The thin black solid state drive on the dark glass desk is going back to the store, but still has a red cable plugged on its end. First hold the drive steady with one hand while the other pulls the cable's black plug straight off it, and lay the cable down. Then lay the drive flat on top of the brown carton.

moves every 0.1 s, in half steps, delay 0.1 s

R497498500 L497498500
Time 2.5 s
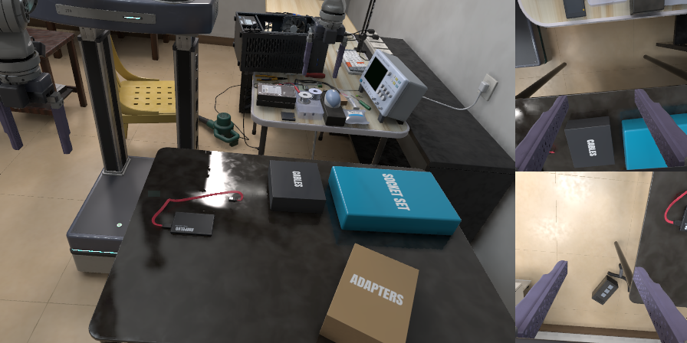C537 R408608394500600500600500499080e400545418 L556608512500600500600500499080e532545520

R500498500 L497498494500498500500
R504498501500504497500 L497498489499496501500
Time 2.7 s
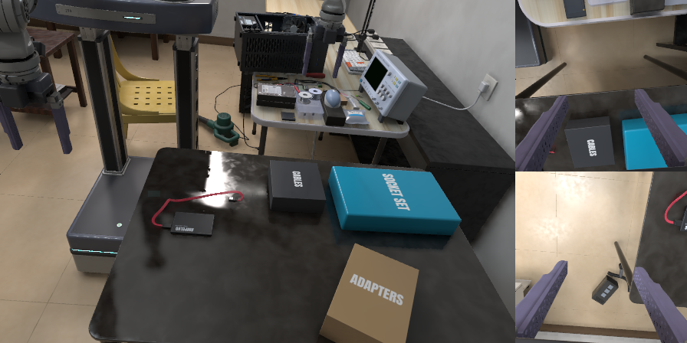C537 R408608394500600500600500499080e400545418 L556608512500600500600500499080e532545520

R510498504501508493500 L493498475496490504500
R516498506501512490500 L488496460493484507500
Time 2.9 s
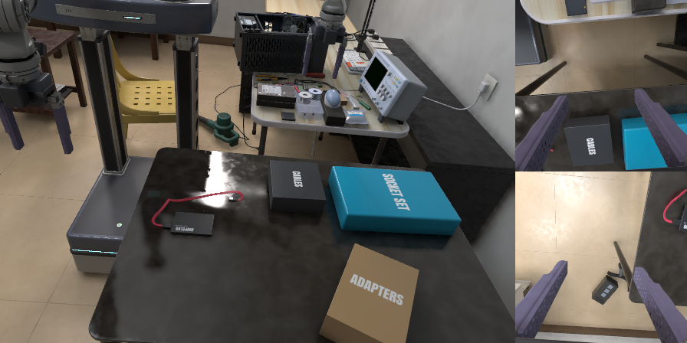C537 R409608394501600500600499497080e400545418 L556608511499600499600501501080e532545520

R522498509501516487500 L480496442491476510500
R530496511502522483500 L474494428489472512500
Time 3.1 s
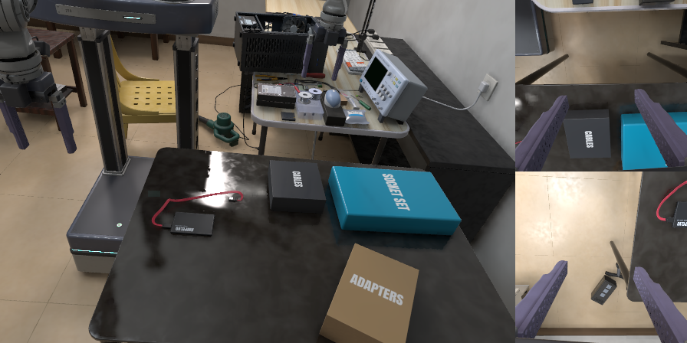C537 R411608395505600500600495493080e400545418 L554608506496600497600504508080e533545518

R535494512505526480500 L470494419489468515500
R537492512505526480500 L467492417491468519500
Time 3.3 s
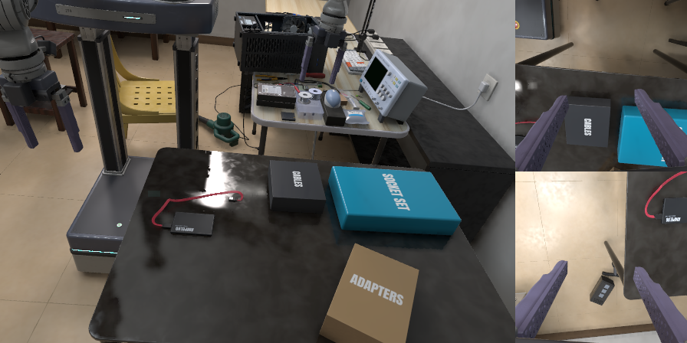C537 R416607396513599501598487482080e399545420 L551608496491599491597511521080e533545511

R537490512506526481500 L465490420493468520500
R539490514507528480500 L462488420493468520500
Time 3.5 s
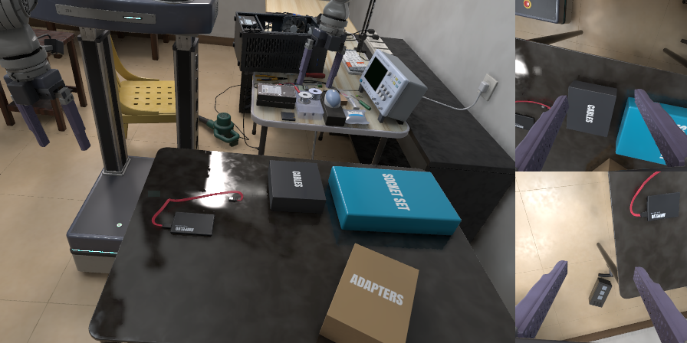C537 R419607397518598501595483475080e399545420 L548607490487598489594516529080e534545509

R537488512509528478500 L459486420494468522500
R535486512509526478500 L458486421495468523500
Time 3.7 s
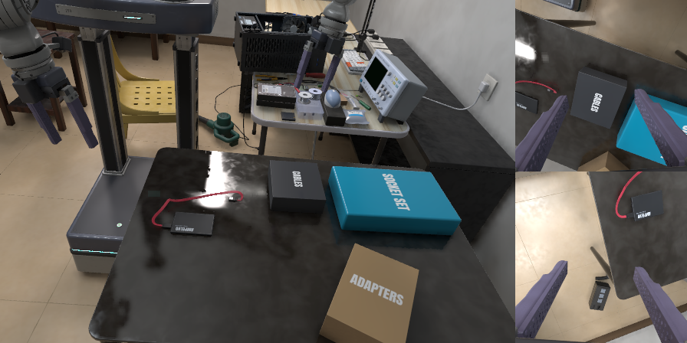C537 R423606399525597501591477465080e399545421 L545606482481597485589523539080e534545504

R535484512509526478500 L456484423498468526500
R535482512510526480500 L455482424501470525500
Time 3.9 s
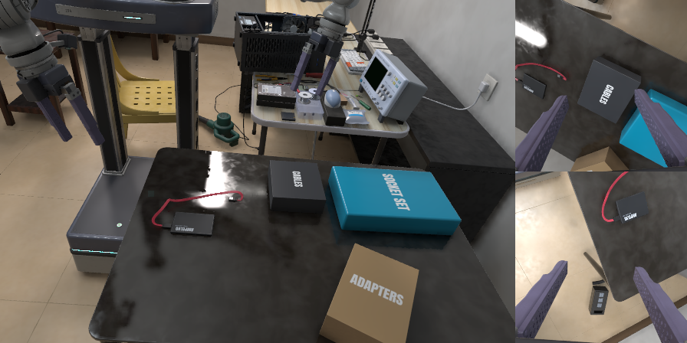C537 R427605400532595502585472456080e399545422 L540605473475595481582531549080e534545499

R535482512510526480500 L454482426501472525500
R533480511512526481500 L450480427503472527500
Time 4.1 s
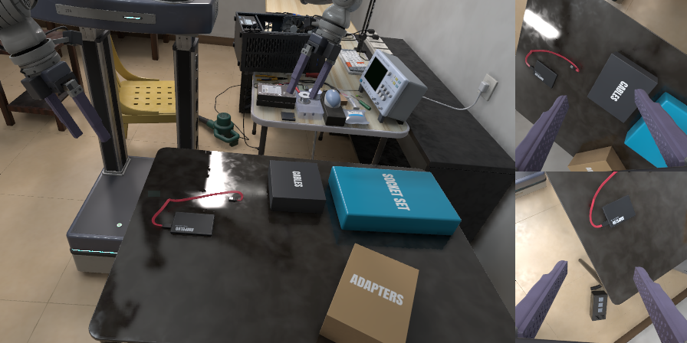C537 R431603401540592502577467445080e398545424 L535603464467592479571539559080e534545491

R532478513513526480500 L445478429504472528500
R532478510513526480500 L446476432507474528500
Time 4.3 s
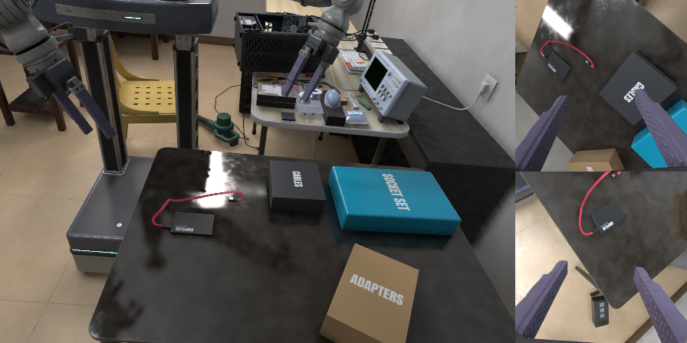C537 R434601402545589502571465439080e398545424 L531602458462590477563543564080e534545488

R530476511515524481500 L444476433507476528500
R530476511515524481500 L444474436510476528500
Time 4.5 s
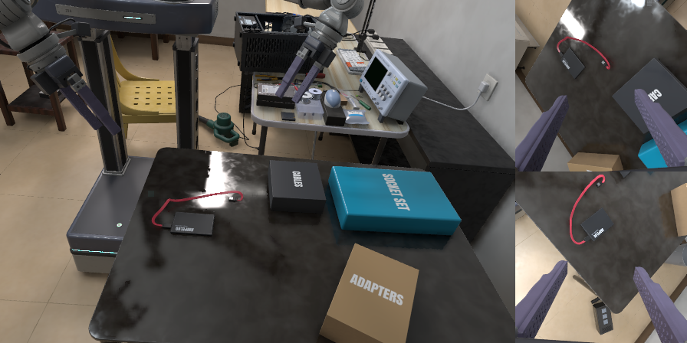C537 R437599403551586501563464431080e397545426 L525600451456586476553547571080e533545483

R529474510517524481500 L442474439511476529500
R529472510517524481500 L442472439514478529500
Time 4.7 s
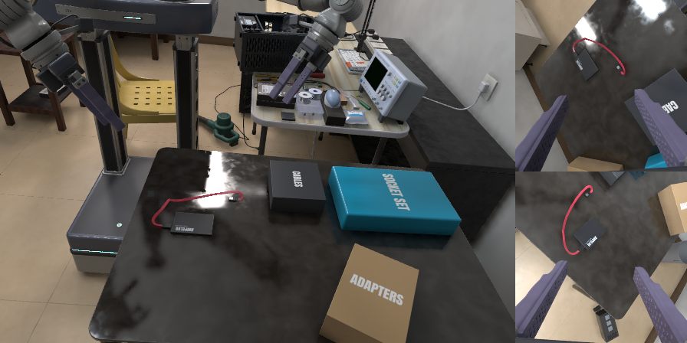C537 R441597404557582501554464424080e397545427 L520597445450583475542548577080e532545478

R526472510517522481500 L441470444514480529500
R526470510517522481500 L439470445517480529500
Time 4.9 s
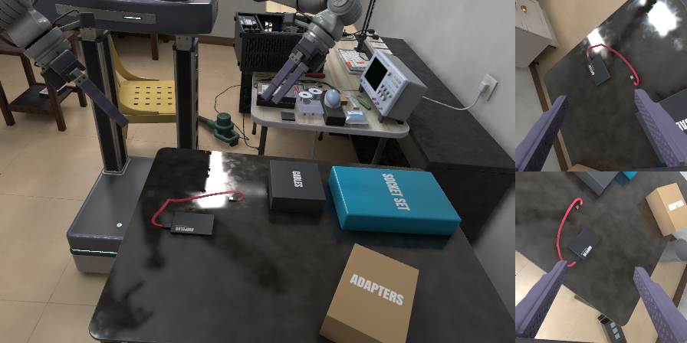C537 R444594405562578502545466418080e397545427 L514595439443579476531548582080e530545472

R525470509517522481500 L439470448518480527500
R523468507520522481500 L438468449520482529500
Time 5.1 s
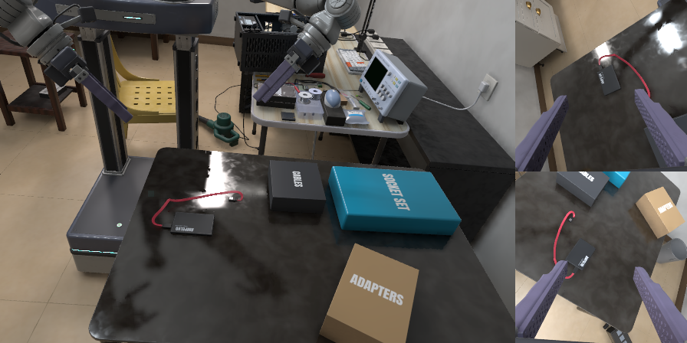C537 R447592406567574501536468412080e396545429 L507592433437574476520544587080e529545467

R522468509520520481500 L438466452521484527500
R522466509520520481500 L437466454523486529500
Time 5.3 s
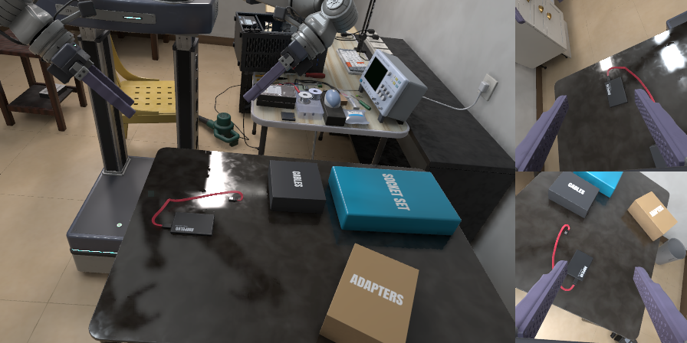C537 R449589407572569501527473408080e396545430 L501589428432570478510539591080e527545461

R520466507520520481500 L437466456524488527500
R520466507522520482500 L436464461525488526500
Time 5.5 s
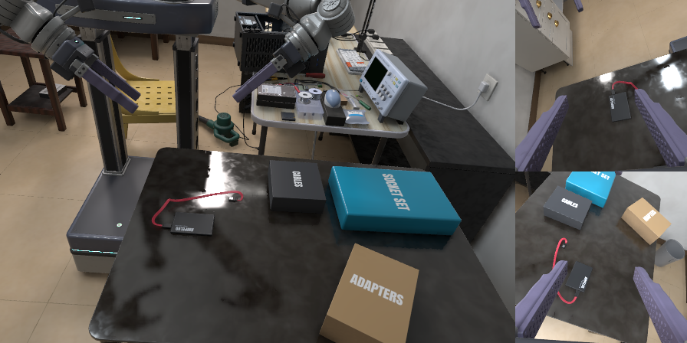C537 R451586408577564501519478404080e395545431 L495586423427565480502532595080e525545456

R517466508522518482500 L437464462527490524500
R516466506522518482500 L436464464528490525500
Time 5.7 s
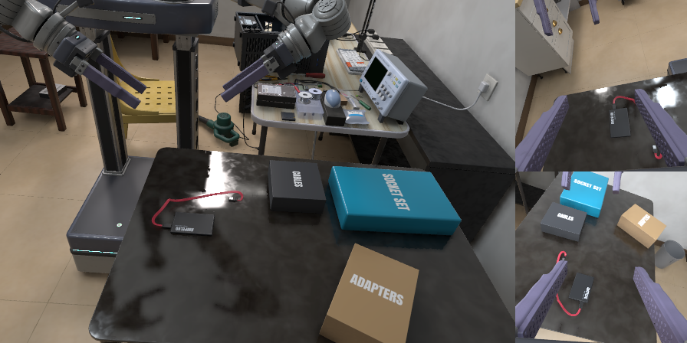C537 R454582408581559500511485402080e395545432 L489583419422560483496523597080e523545451

R512470505520516483500 L443468470527492521500
R510474504518512486500 L452472476522494517500
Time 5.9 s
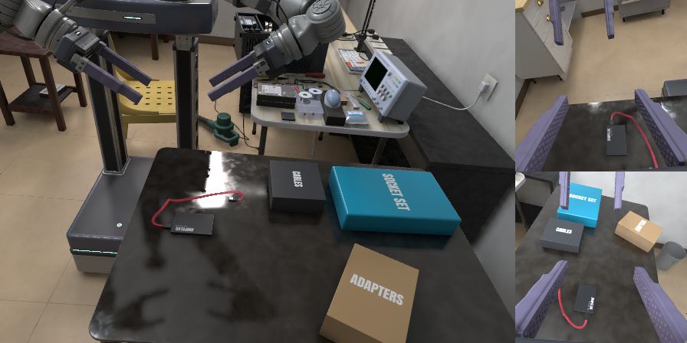C537 R455579409585553499503494400080e394545433 L481579415417554487491510599080e518545443

R507480504512508489500 L465476485516496515500
R503486503507506493500 L477482490510498509500
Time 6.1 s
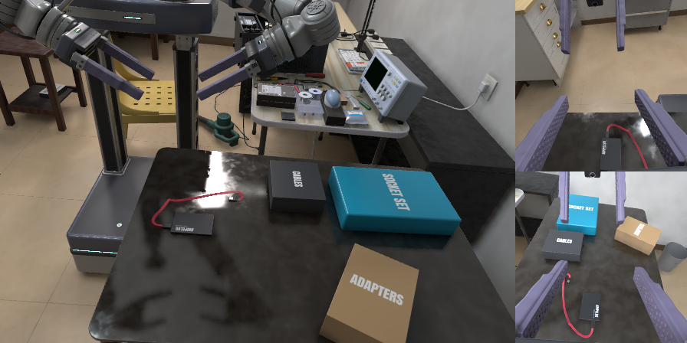C537 R456577409586551499500498400080e394545433 L478577413415551489490504599080e517545442

R500490503 L487490496506500505500
hold
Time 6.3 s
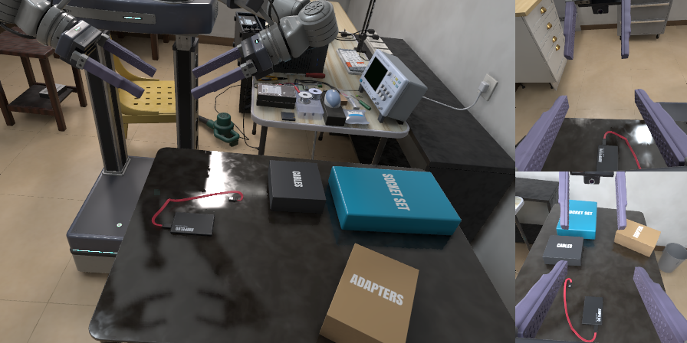C537 R457576409587549498498500400080e394545434 L476576412413549490489500599080e516545440

L497496500
hold
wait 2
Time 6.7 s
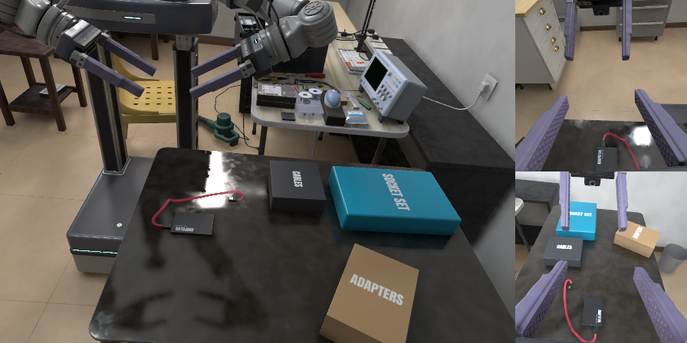C537 R457576409587549498498500400080e394545434 L476576412413549491489500599080e516545439

hold
L497498503
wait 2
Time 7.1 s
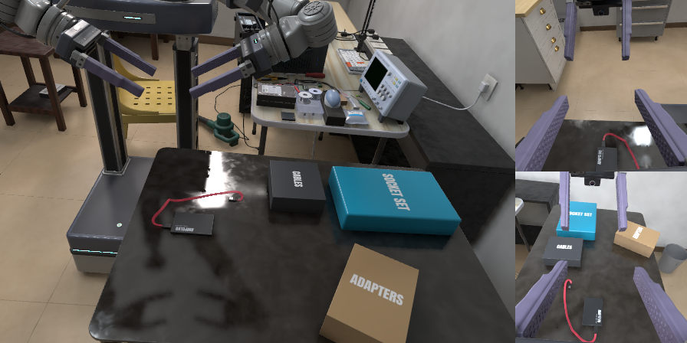C537 R457576409587549498498500400080e394545434 L476576412413549491489500599080e516545439

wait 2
R497502503 L497502500
R497508503e500512500 L497510500e499512501
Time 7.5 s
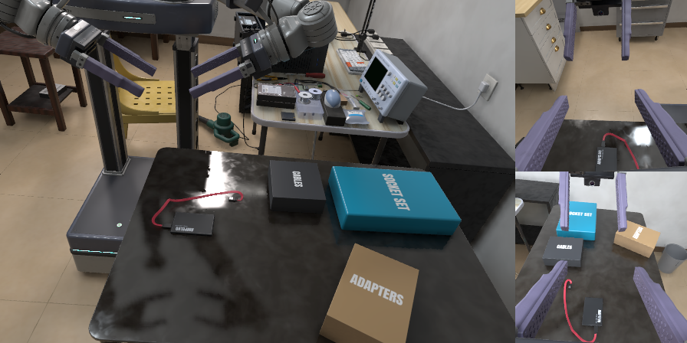C537 R457576409587549498498500400080e394545434 L476576412413549491489500599080e516545439

R499518501e499520499 L497518500e499520501
R499526499e500530497 L499526501e500530503
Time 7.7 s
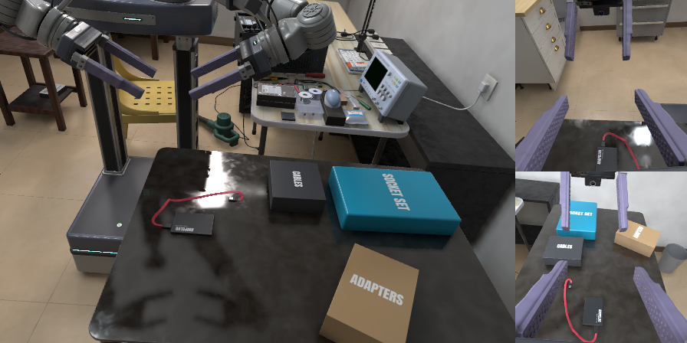C537 R457577409587549498498500400080e394546434 L476577412413549491489500599080e516546439

R497534500e500538497 L499534501e500538503
R499542501e501542499 L499542501e499542501
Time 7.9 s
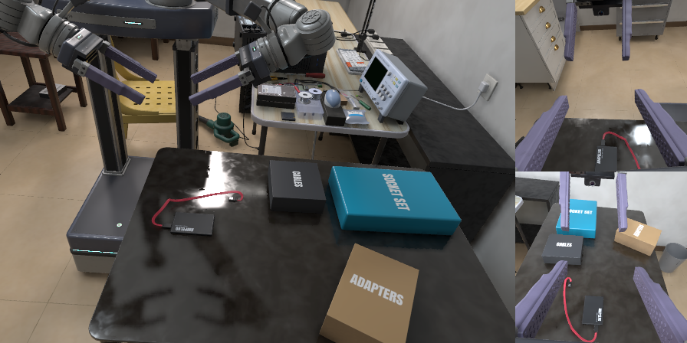C537 R457581409587549498498500400080e394549434 L476580412413549491489500599080e516549439

R499548501e501546499 L499548501e499546501
R499556501e504548498 L499556501e496548502
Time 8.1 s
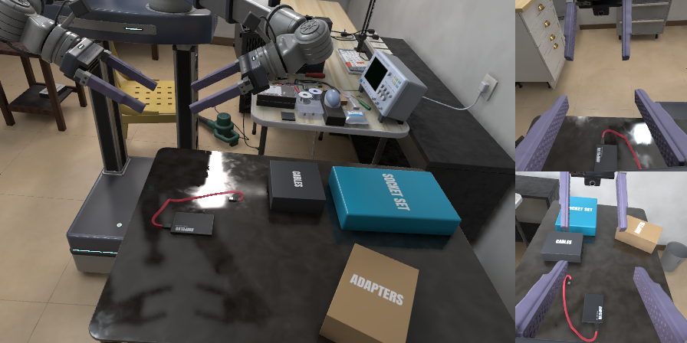C537 R457585409587549498498500400080e394553434 L476585412413549491489500599080e516553439

R499556501e504548498 L497556500e496548502
R499552501e503546497 L497552500e497546500
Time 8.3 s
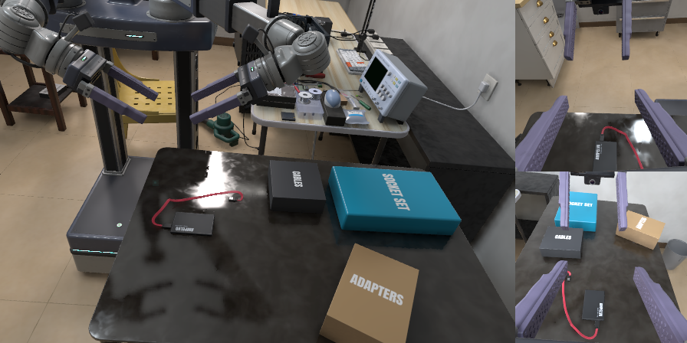C537 R457591409587550498498500400080e394558434 L476591413414550491489500599080e516558439

R497552500e501546499 L500552500e499546501
R497550500e500546497 L500550500e500546503
